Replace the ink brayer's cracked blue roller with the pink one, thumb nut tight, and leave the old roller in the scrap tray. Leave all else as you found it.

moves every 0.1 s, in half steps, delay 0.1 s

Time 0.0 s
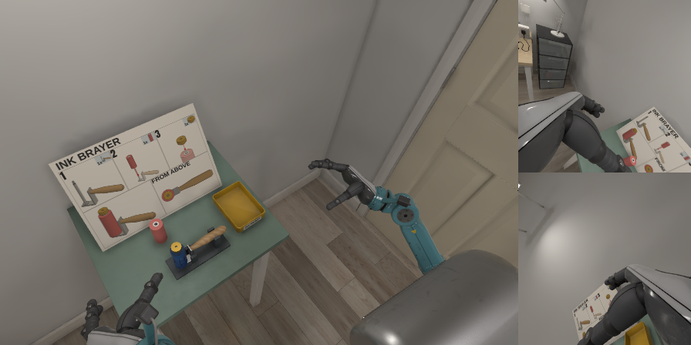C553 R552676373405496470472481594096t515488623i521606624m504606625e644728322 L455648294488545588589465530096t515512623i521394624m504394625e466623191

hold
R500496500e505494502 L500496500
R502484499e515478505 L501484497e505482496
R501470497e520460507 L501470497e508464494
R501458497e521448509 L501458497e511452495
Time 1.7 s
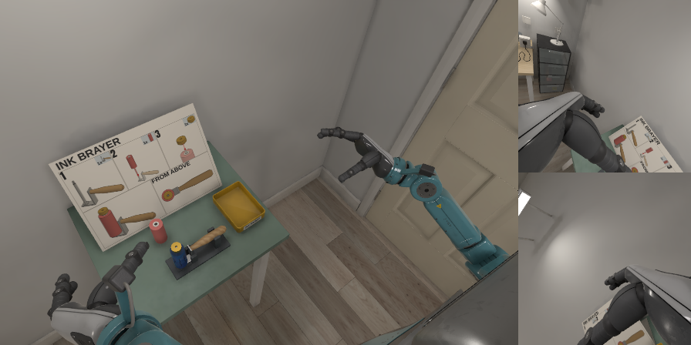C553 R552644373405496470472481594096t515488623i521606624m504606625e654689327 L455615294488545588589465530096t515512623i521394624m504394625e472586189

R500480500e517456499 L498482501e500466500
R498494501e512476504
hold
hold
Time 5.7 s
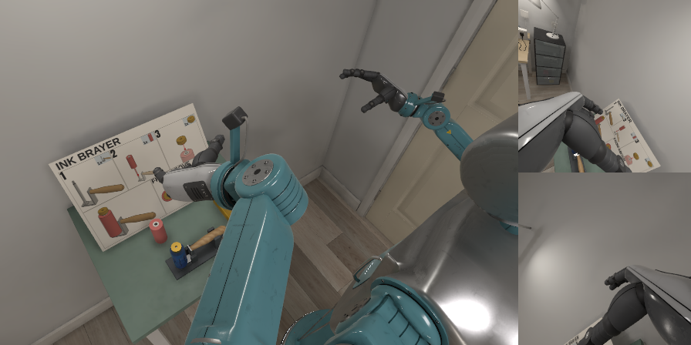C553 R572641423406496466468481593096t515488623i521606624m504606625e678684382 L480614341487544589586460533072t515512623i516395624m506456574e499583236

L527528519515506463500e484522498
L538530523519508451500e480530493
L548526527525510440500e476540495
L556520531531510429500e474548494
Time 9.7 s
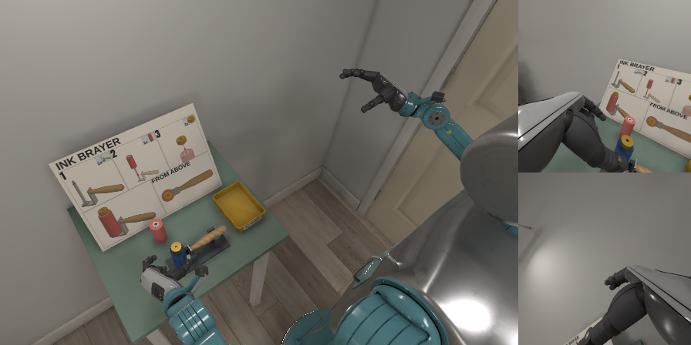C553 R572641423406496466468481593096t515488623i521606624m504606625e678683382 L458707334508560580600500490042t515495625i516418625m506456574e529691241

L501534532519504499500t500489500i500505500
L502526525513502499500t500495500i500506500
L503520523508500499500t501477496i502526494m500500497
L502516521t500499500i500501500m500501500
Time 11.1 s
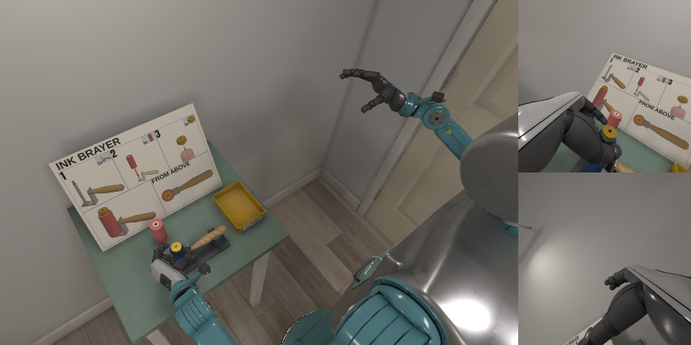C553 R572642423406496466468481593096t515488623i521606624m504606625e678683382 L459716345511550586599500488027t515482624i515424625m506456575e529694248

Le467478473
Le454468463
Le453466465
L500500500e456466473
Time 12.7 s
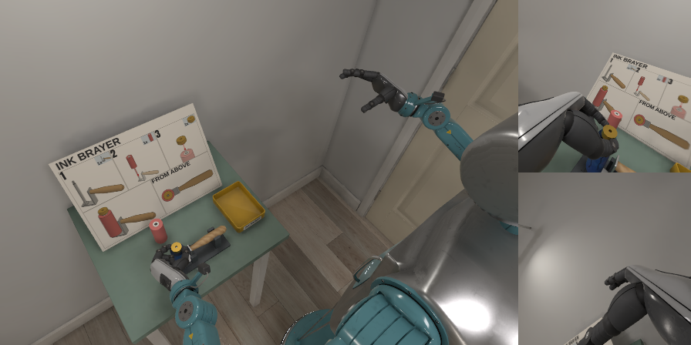C553 R572641423406496466468481593096t515488623i521606624m504606625e678683382 L459716345511550586599500488012t515472625i515433626m506456575e505674237

Lt502479492i504525490m500500498
Lt506459478i509543475m500500497
Lt508448466i512550464m500500497
Lt508449467m500500497
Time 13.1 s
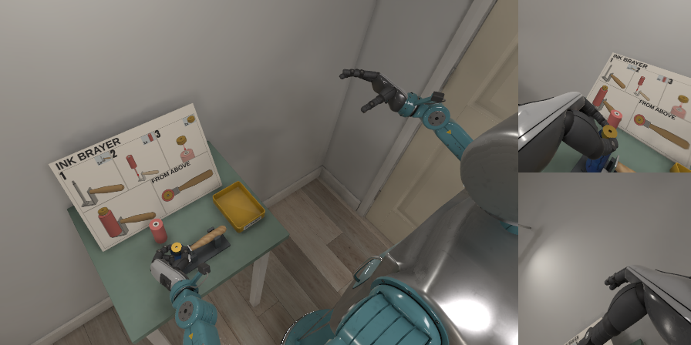C553 R572642423406496466468481593096t515488623i521606624m504606625e678683382 L459717345511550586599500488009t515470624i515435625m506456572e505674237

Lt508449467i512551464m500500497
Lt508453469i513553463m500500497
L499500498500498500500t507455471i513556462m500500497
L502500499500492500500
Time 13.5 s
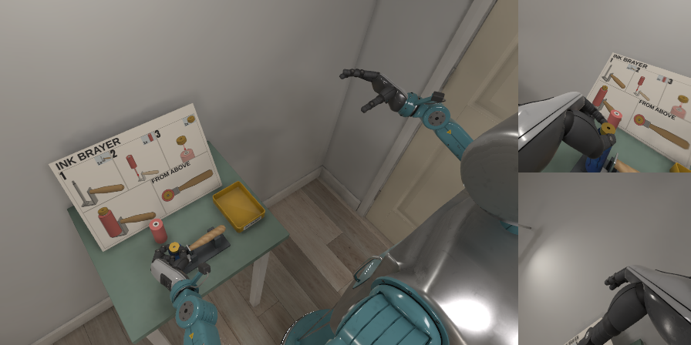C553 R572642423406496466468481593096t515488623i521606624m504606625e678683382 L459717345510550586599500489006t516464622i514430625m506456569e505674237

L504500500500480500500t507458473i514558461m500500497
L504500500500472500500
L504500500500470500500m500500497e541542515
L504500500500470500500
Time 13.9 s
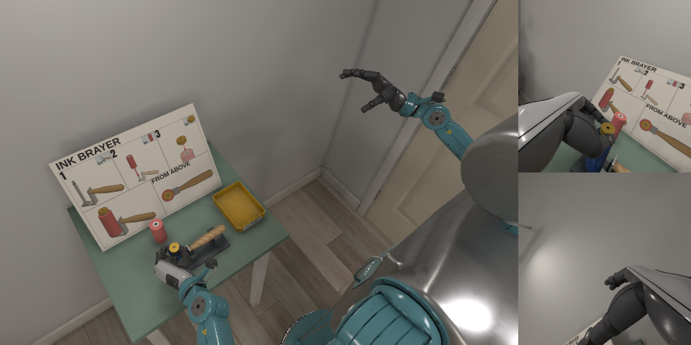C553 R572642423406496466468481593096t515488623i521606624m504606625e678683382 L460717345495550586600500506006t514464622i515429625m506456566e513682239

L503500501500468500500i514559460m500499497
L502500499500468500500
L503500501500468500500
L503500501501468502500
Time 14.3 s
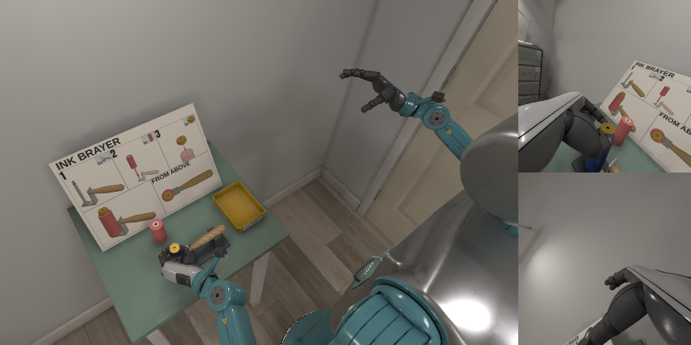C553 R572641423406496466468481593096t515488623i521606624m504606625e678684382 L460717346476550583596499528006t513463621i515429625m506455563e522690245

L503500501501468502500e543532545
L503498503500468500500
L503500503500468500500
L503500503500470500500
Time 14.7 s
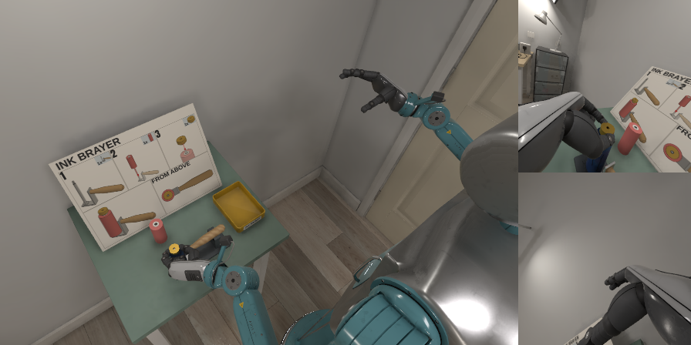C553 R572642423406496466468481593096t515488623i521606624m504606625e678684382 L460717346458550576587499549006t515463622i514429625m506455563e531697255

L504500505498470501500e523516549
L503498503500478500500
L501498502500490500500
hold
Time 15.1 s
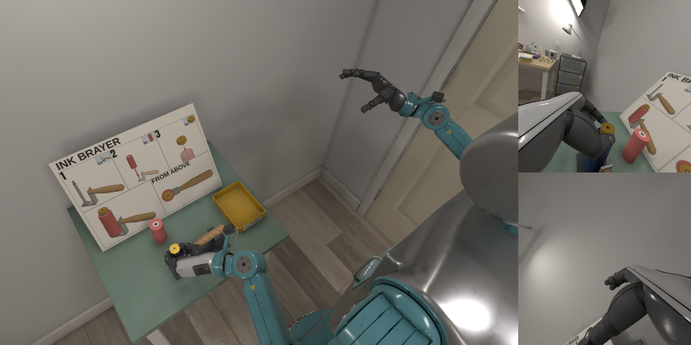C553 R572642423406496466468481593096t515488623i521606624m504606625e678684382 L460717346447550568579500562006t515463622i514429625m506455563e535699263

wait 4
L499498498
hold
Lt507459474
hold
hold
Lt505469484i510547477
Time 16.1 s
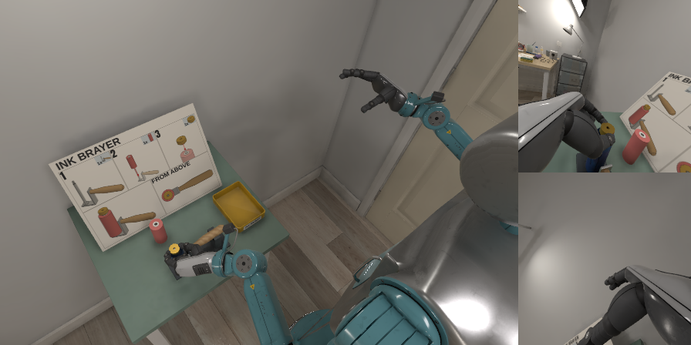C553 R572642423406496466468481593096t515488623i521606624m504606625e678684382 L460717346447550568579500562006t515463622i514429625m506455563e535699263

Lt501490497i502515497
Lt500501500i500499500
Li500496500
Lt501499499i500496500
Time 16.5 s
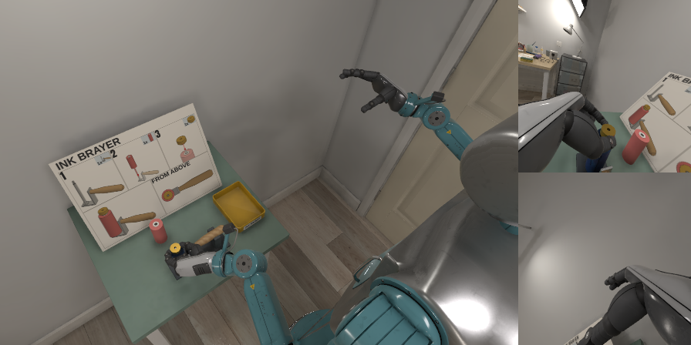C553 R572642423406496466468481593096t515488623i521606624m504606625e678684382 L460716346447550568579500562011t514467623i514428625m506455563e535699263

Lt501500499i500497500
Lt501506500i500495500m500501502
Lt501512501i500496500m500501506
Lt501513502i501499500m500500507
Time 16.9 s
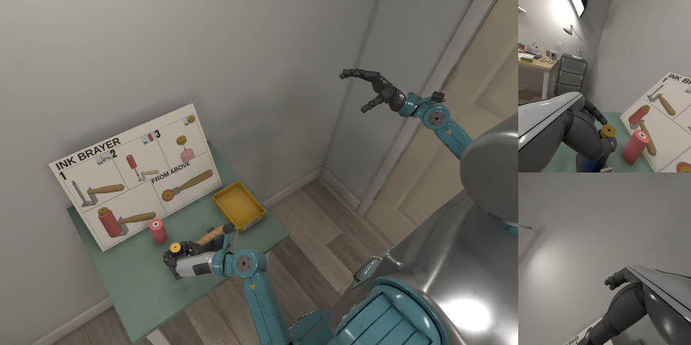C553 R572642423406496466468481593096t515488623i521606624m504606625e678684382 L460716346446550568579500562018t515473623i514423625m506456565e535699263

Li501502501m500500506
Lt500503501i501503500m500500506
Lt500499500i500503500
Lt500498500m500500503
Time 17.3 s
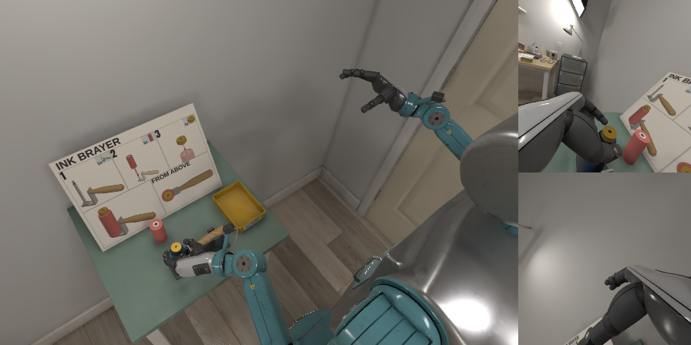C553 R572642423406496466468481593096t515488623i521606624m504606625e678684382 L460716346447550568579500562024t515481624i515426625m506456573e535699263

hold
Lm500500501
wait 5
Lt500504501i501495501m499500505
Lt500514502i502485502m499496523
Lt500525501i505475501m498474544
Lt500527498i506475498m500450544
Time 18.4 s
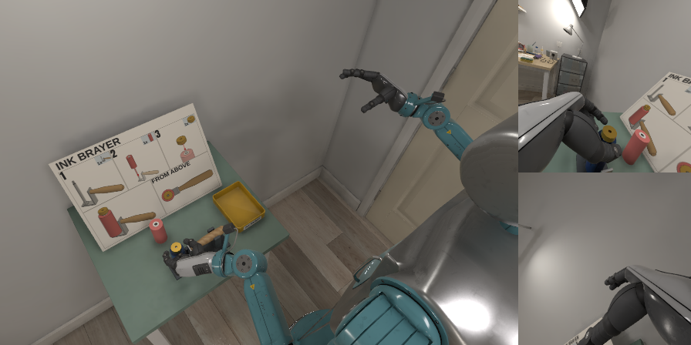C553 R572642423406496466468481593096t515488623i521606624m504606625e678684382 L460716346447550568579500562036t515488626i516417627m506456588e535699263

Lt500520497i507482497m500444528
L500502500m501460509
L500502500m502478501
Lm501492499
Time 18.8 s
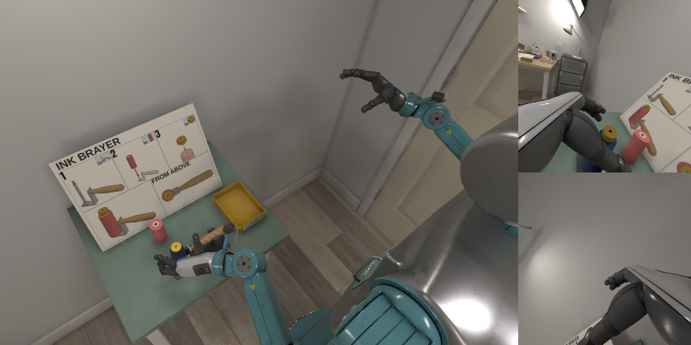C553 R572642423406496466468481593096t515488623i521606624m504606625e678684382 L460717346447550568579500562096t515512623i523395625m505399625e535699263

L500500500500502500500t500497501i500504501m501505500
L497498499497516497500t500492501i500510501m500512500e476490473
L495496498491532495500t500489501i500512500m500512500
L493496499486548493500t500488500i500508499m500512500
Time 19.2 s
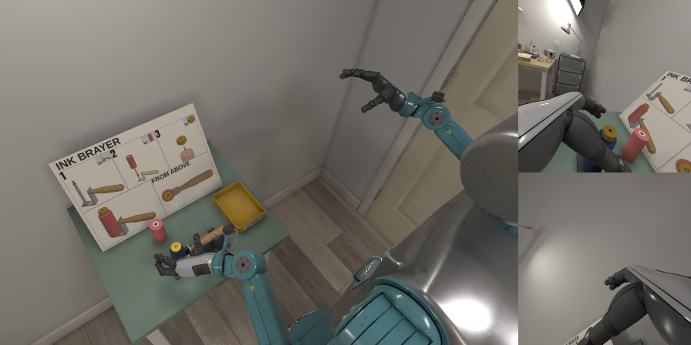C553 R572642423406496466468481593096t515488623i521606624m504606625e678684382 L460716346453552571583500555089t515507624i524402627m506403625e530697257

L493496499482560492500t500488500i500508499m500512500e408440421
L491494499480564493500t500488500i500511500m500512500
L492494501478566494500t500486500i500513500m500512500
L493494503477566497500t500488500i500512500m500512500
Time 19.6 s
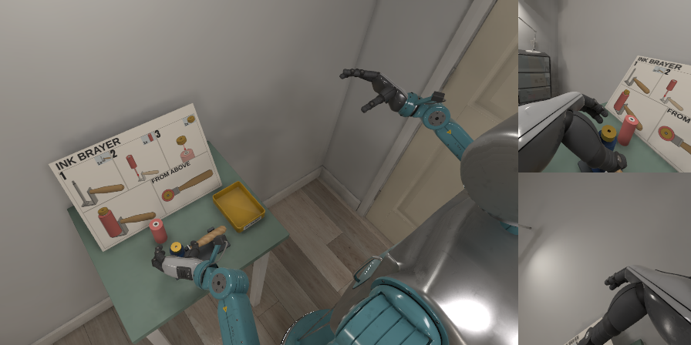C553 R572641423406496466468481593096t515488623i521606624m504606625e678683382 L460716346488564576599501516062t515493624i524415625m506417625e509682243

L493494503477566501500t500489500i500511500m500505500
L493496503477566503500t500492500i500505500m500505500
L492496501478564505500t500498500i500504500
L491494499483556505500t500498500
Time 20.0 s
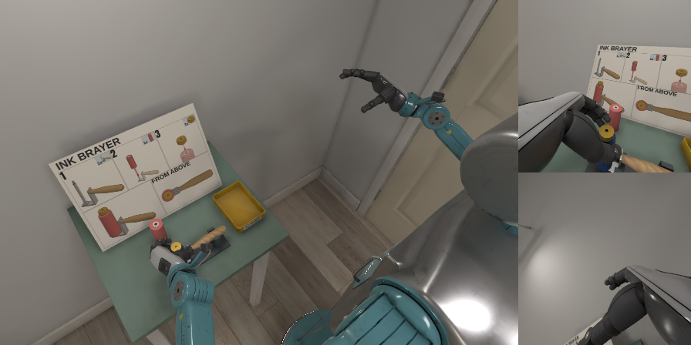C553 R572642423406496466468481593096t515488623i521606624m504606625e678683382 L460716347521576561594500467039t515480624i524426625m506426625e490659241

L493496499485548506500t501489498i500507499m500506498
L494496500488544507500t500498500i500501500m500501500
L494496502489544509500t501490498i500505499m500505499
L495498504489544511500t499505501i500497501m500498501
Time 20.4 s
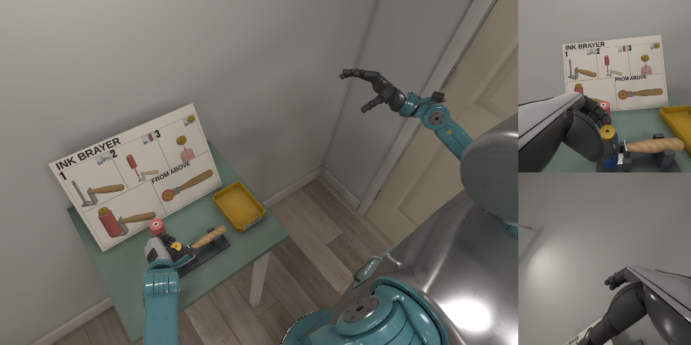C553 R572642423406496466468481593096t515488623i521606624m504606625e678683382 L459715346536583543577500436030t516475624i524430625m506430625e483648247

L500498504489548511500
L500496506489556515500
L501496508491564519500i500499500
L503498507491566521500m500499500
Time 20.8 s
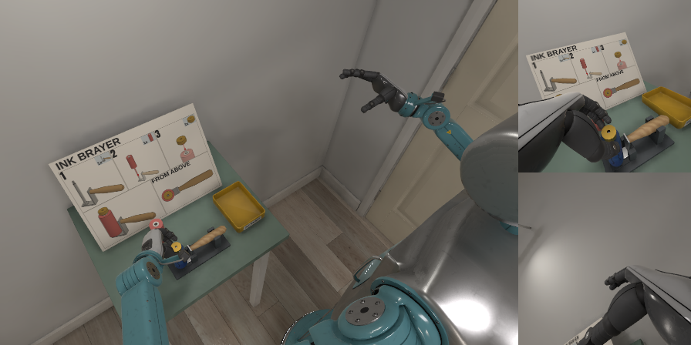C553 R572641423406496466468481593096t515488623i521606624m504606625e678683382 L459715346539590521548500412035t515478624i524428626m506428625e481652254

L502500506493566520500
L502500504496566521500
L502500504499564522500e493502551
L502500504501564523500
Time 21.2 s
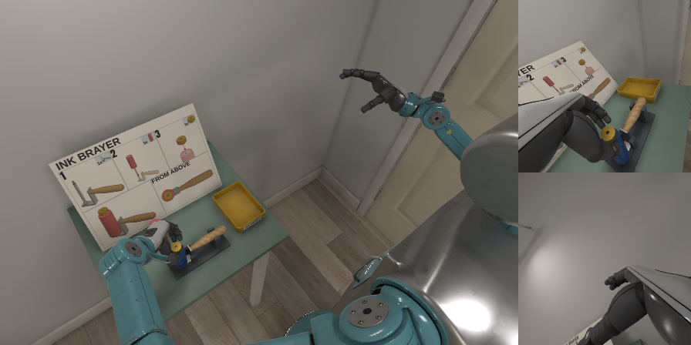C553 R572642423406496466468481593096t515488623i521606624m504606625e678683382 L459715347530596501501500400036t515479625i524428626m506428625e480654265

L503500501503566523500
L503502501507566521500
L503502501508564520500
L502502499510562518500
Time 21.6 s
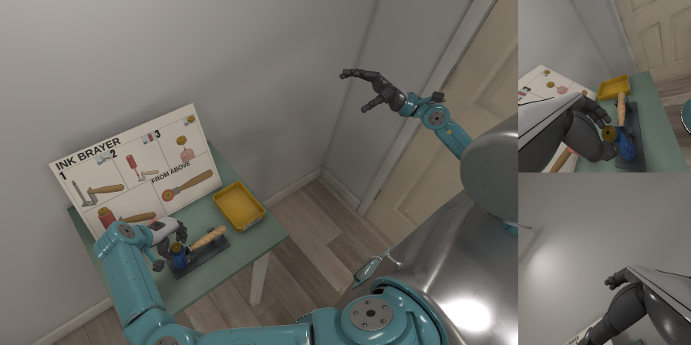C553 R572641423406496466468481593096t515488623i521606624m504606625e678683382 L459715347512599494454500411036t515479625i524428626m506428625e480655275

L502502499511556515500
L502502499508542510500
L500500500507526506500
L500500500503512503500
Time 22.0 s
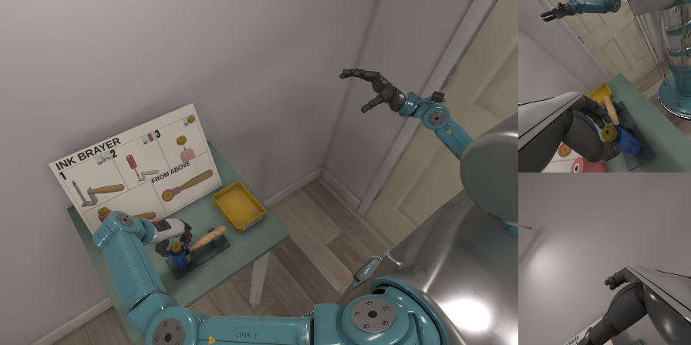C553 R572641423406496466468481593096t515488623i521606624m504606625e678683382 L459716347501600499425500434036t515479625i524428626m506428625e480655280

hold
hold
Lt500495500i500504500m500504500
Lt500494500i500505500m500505500
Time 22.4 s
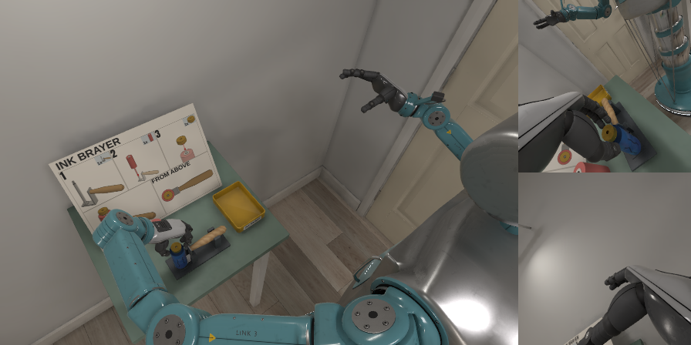C553 R572642423406496466468481593096t515488623i521606624m504606625e678683382 L459716347500600500423500436035t515478625i524429626m506428625e480655280

Li500505500m500505500
Lt500495500i500505500m500505500
Lt501491498i500505499m500504499
Lt503474491i498513496m500512495
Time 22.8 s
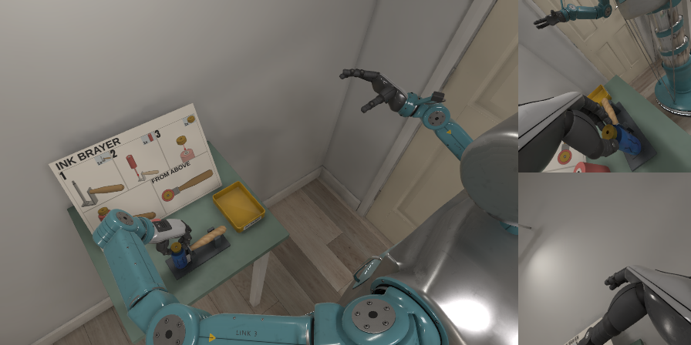C553 R572641423406496466468481593096t515488623i521606624m504606625e678683382 L459716347500600500423500436023t515472625i524434626m506434625e480655280

Lt505460481i497521492m499519491
Lt504464483i497519493m499517492
L500500500500488500500t504468486i498518494m499516493
L500500500500448500500t503472489i498515495m500513495e496496439
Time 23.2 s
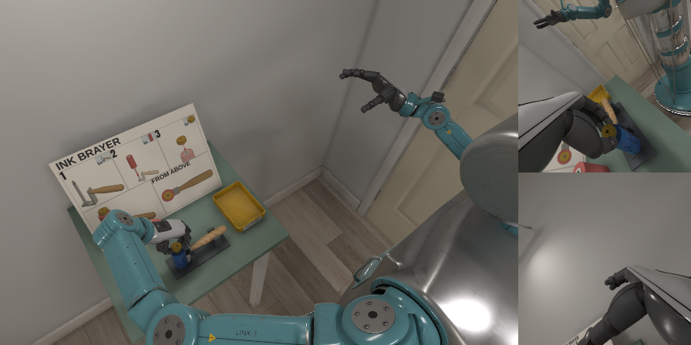C553 R572642423406496466468481593096t515488623i521606624m504606625e678683382 L459716347500600500425500434018t515469624i524435625m506436624e480655279

L500500500499414503500t502477492i498513496m500511496
L501500497500404500500t502483494i498509497m500508497
L501500497502408499500t501490497i498506498m500505498
L502500499501414502500t501493498i499504499m500503499
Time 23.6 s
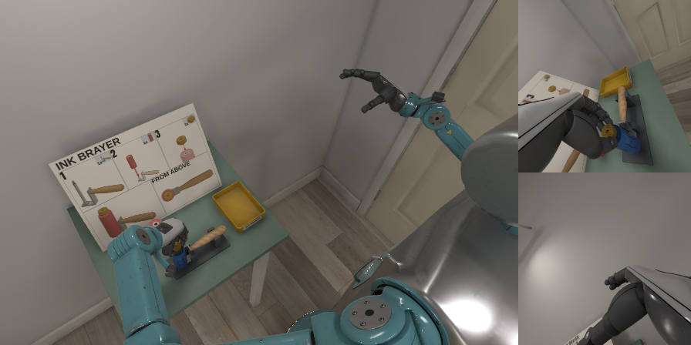C553 R572641423406496466468481593096t515488623i521606624m504606625e678683382 L459716347500600499481499402019t515470624i524435625m506435625e480652261

L502502499501422502500t501494499i499504499
L503500501502424499500t501490498i499506499m500505499e511512474
L503500501502420499500t502486496i499507498m500506498e522544484
L501502502502416499500i499508498m500507498
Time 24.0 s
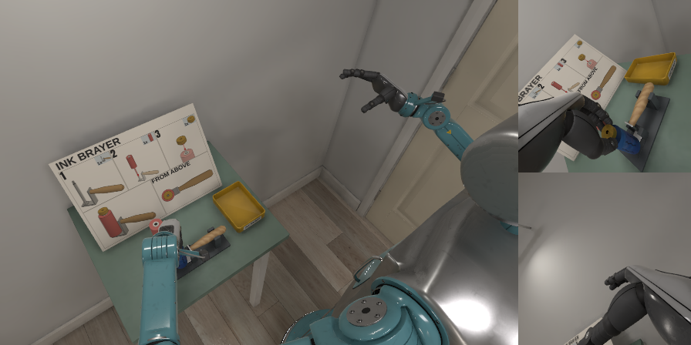C553 R572642423406496466468481593096t515488623i521606624m504606625e678683382 L459716347500600499538499408020t514471624i524436625m506435625e483655255

L500500500500408500500t503487496i499506498m500506498
L499500503500400500500t503489497m500505498
L499500503501394502500t502490497
L501500502501394502500t502491498i499505499m500504499
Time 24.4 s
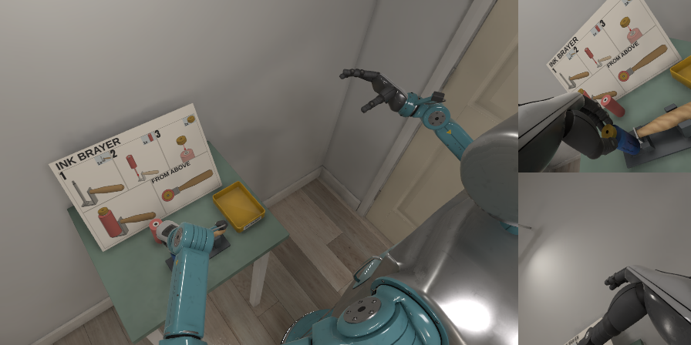C553 R572641423406496466468481593096t515488623i521606624m504606625e678683382 L459716347500600500590500455020t515471624i524436625m506435625e487666262

L500500500498394501500t501496499i499502499m500502499
L501500502498396501500t500499500i500499500m500499500
L501500502498426501500t500501500i500499500
Lt500501500i500498500m500498500
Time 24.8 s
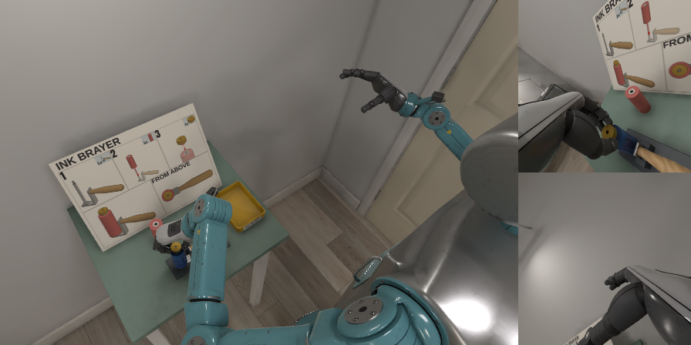C553 R572642423406496466468481593096t515488623i521606624m504606625e678683382 L459716347500600501597500523023t514472624i524434625m506434625e492674279

L502500499497526499500t500502500i500498500m500498500
L501502497497576499500t500503500i500496500m500496500
L501502497499604498500t501505500i500495500m500495500e468456403
L501500497499614498500
